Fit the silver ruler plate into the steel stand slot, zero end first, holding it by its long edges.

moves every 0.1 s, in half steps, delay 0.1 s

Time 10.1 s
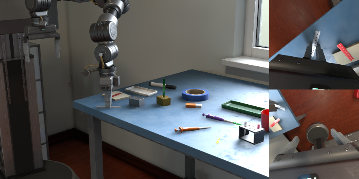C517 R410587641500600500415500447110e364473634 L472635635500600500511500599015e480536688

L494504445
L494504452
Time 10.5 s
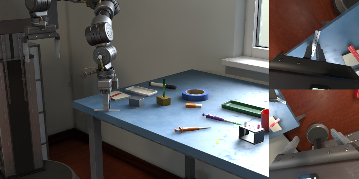C517 R410587641500600500415500447110e364473634 L472635625500600500511500599014e469538680

L499504488
hold
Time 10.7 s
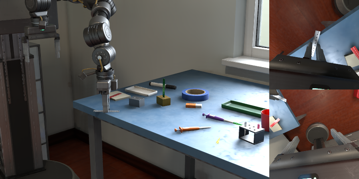C517 R410587641500600500415500447110e364473634 L471635623500600500511500599014e466539679

hold
hold
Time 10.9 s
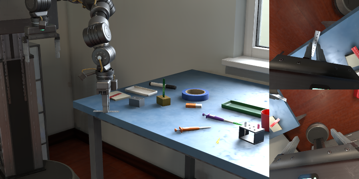C517 R410587641500600500415500447110e364473634 L471635623500600500511500599014e465539678

L499504498500494500500
L499504498500486500500
L499504498500472500500
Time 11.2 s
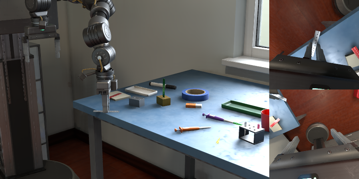C517 R410587641500600500415500447110e364473634 L471635623500600500510500600014e465539678

L500504497500460500500
L502504499500448500500
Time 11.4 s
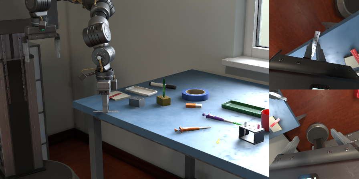C517 R410587641500600500415500447110e364473634 L471635622500600500502500600014e465540678

L501504502500438500500
L501504502500434500500
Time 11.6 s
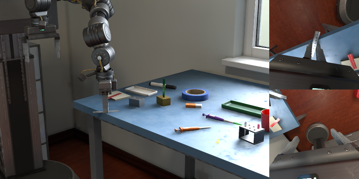C517 R410587641500600500415500447110e364473634 L471635622500600500485500599015e464541678

L501504502500434500500
L500504500500444500500
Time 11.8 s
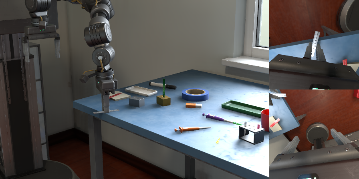C517 R410587641500600500415500447110e364473634 L471635622500600500463500593015e465542678

L500504500500454500500
L500504500500470500500
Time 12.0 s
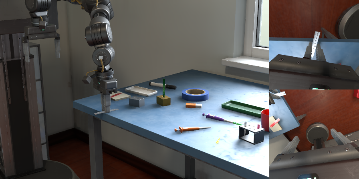C517 R410587641500600500415500447110e364473634 L471635622500600500445500584015e464543678

L501504502500480500516
hold
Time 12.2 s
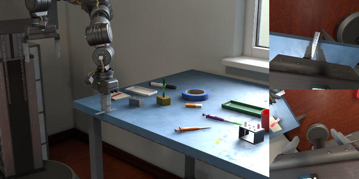C517 R410587641500600500415500447110e364473634 L471635622500600500436500577015e464543678

hold
hold
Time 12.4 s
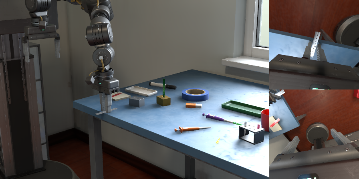C517 R410587641500600500415500447110e364473634 L471635622500600500433500574026e464543679

hold
hold
L494496499
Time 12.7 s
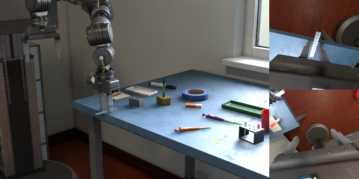C517 R410587641500600500415500447110e364473634 L471635622500600500433500574029e464543678

L488490494
L481486484
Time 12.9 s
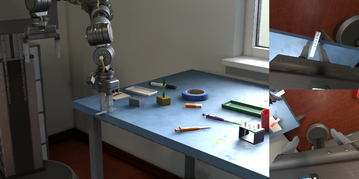C517 R410587641500600500415500447110e364473634 L471635622500600500433500574030e464543678

L476488478
L472498476
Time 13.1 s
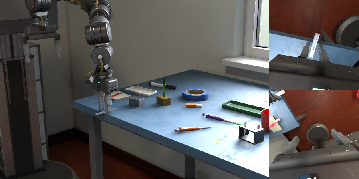C517 R411587641500600500415500447110e364473634 L470633621500600500433500574031e462543677

L475508479500502500500
L482516486e457514485
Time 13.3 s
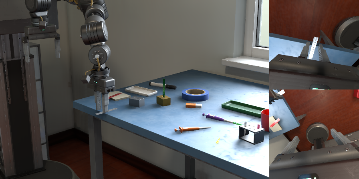C517 R410587641500600500415500447110e364473634 L467633619500600500433500574031e457543675

L491518492e468514491
L499516496e479512495
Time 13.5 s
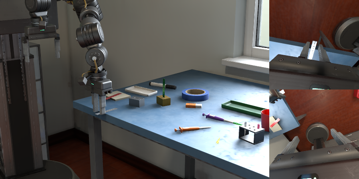C517 R410587641500600500415500447110e364473634 L465634617500600500433500575031e452544673

L499512498e486510498
L500506500e493506500
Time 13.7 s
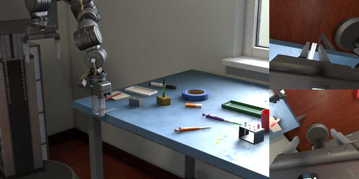C517 R410587641500600500415500447110e364473634 L464636616500600500433500575031e450546673

L500504500e497504500
Le498502501
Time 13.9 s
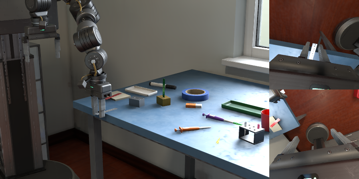C517 R410587641500600500415500447110e364473634 L464637616500600500433500575031e449546673

hold
hold
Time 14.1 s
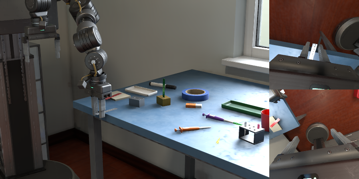C517 R410587641500600500415500447110e364473634 L465637616500600500433500575031e449546673

hold
L500500500500500500470
hold
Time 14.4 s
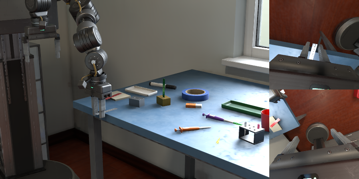C517 R410587641500600500415500447110e364473634 L465637616500600500433500575031e449546673

hold
hold
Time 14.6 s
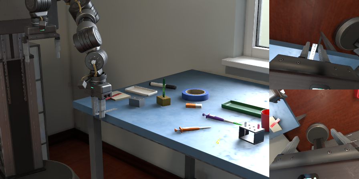C517 R410587641500600500415500447110e364473634 L465637616500600500433500575024e449546673

hold
hold
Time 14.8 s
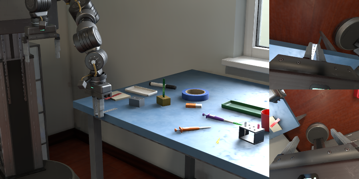C517 R410587641500600500415500447110e364473634 L465637616500600500433500575014e449547673

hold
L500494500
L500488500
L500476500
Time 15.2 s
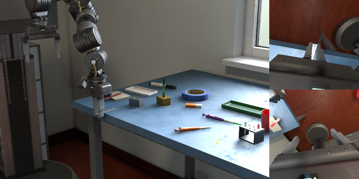C517 R410587641500600500415500447110e364473634 L465637616500600500433500575014e449546673

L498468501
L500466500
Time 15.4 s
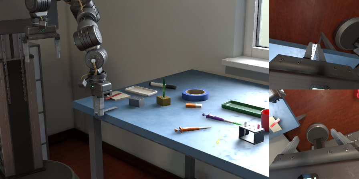C517 R410587641500600500415500447110e364473634 L464635616500600500433500575014e451545673

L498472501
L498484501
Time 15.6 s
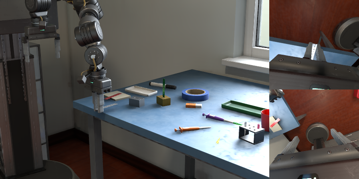C517 R410587641500600500415500447110e364473634 L465631616500600500433500575015e454542673

L501492502
hold
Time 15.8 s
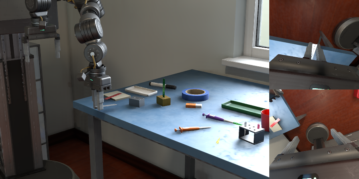C517 R410587641500600500415500447110e364473634 L464629616500600500433500575015e455540673

hold
hold
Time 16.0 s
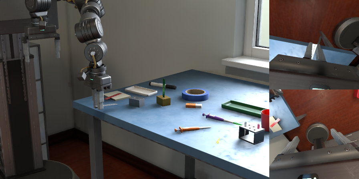C517 R410587641500600500415500447110e364473634 L465629616500600500433500575014e455540674

L500494500498500501500
L503486500495500504500
L508472501490498510500
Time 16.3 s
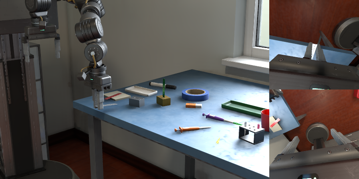C517 R410587641500600500415500447110e364473634 L464629616500600500433500575014e456540674

L512462503485496516500
L521446505476496525500
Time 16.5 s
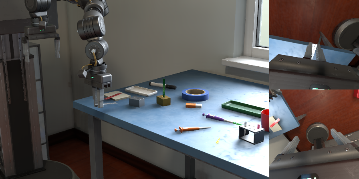C517 R410587641500600500415500447110e364473634 L465627616497600497433500574014e462538676

L526436508468494534500
L534432512461492541500e635512616
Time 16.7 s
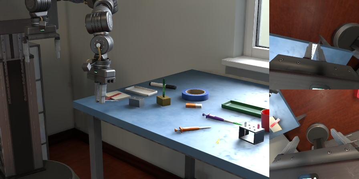C517 R410587641500600500415500447110e364473634 L467622617490599490432501573014e472536682

L539436516459492545500e618526627
L543442518458492544500
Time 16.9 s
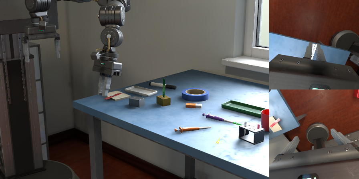C517 R410587641500600500415500447110e364473634 L470615618478595477430501571014e486536693

L544446520456492542500
L545452524455492543500
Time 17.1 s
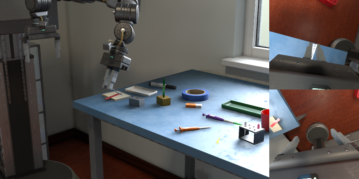C517 R411587641500600500415500447110e364473634 L474610619466587464428500569014e496538705

L549460529454492542500
L551468532454492542500
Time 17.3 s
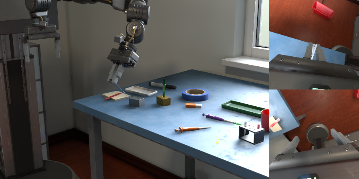C517 R410587641500600500415500447110e364473634 L478605621456575451426500567014e503543717

L553474535452492540500
L552480536452492540500
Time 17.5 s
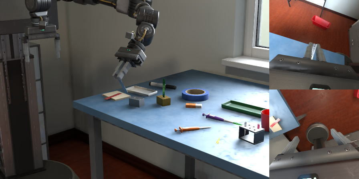C517 R410587641500600500415500447110e364473634 L483601624448560439424500565014e506548728

L554488540453492537500
L548498539457492532500
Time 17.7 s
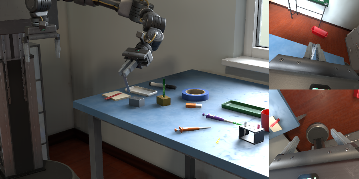C517 R411587641500600500415500447110e364473634 L488599628443542430422500563014e507554737

L543506535461494528500
L533514528469496523500
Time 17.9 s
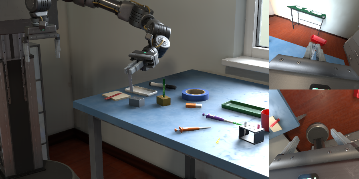C517 R411587641500600500415500447110e364473634 L493598632441525423421501561014e506561743

L525518521476496518500
L517520513484496512500
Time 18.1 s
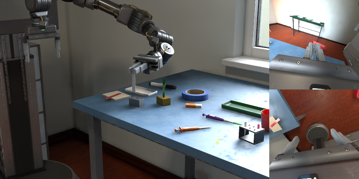C517 R411587641500600500415500447110e364473634 L497599635441512420420501560014e505566746

L510518510489498508500
L506512505494498505500
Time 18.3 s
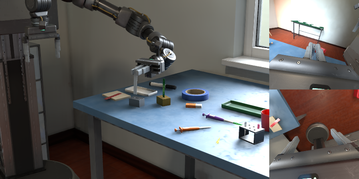C517 R411587641500600500415500447110e364473634 L499601636441504419419501559014e503569746

L502508503
L500502500498500501500
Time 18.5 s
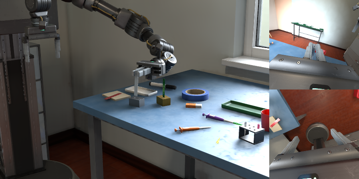C517 R411587641500600500415500447110e364473634 L500602637442501419419501558014e502571746

L500500500
hold
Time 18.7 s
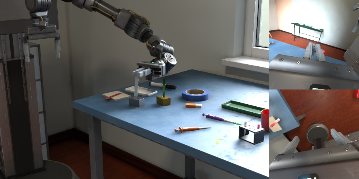C517 R411587641500600500415500447110e364473634 L500602637442500419419501558014e502571746

hold
L498500501505500496500
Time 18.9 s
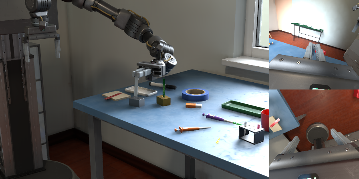C517 R410587641500600500415500447110e364473634 L500602637442500419419501558014e502572745

L495502504512500493500
L496504505516500491500
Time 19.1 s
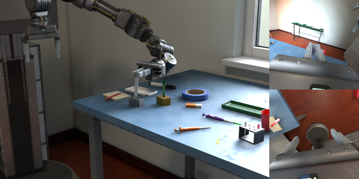C517 R411587641500600500415500447110e364473634 L500603637442502419419501558014e502571746

L496508505514500489500
L498508504510500493500
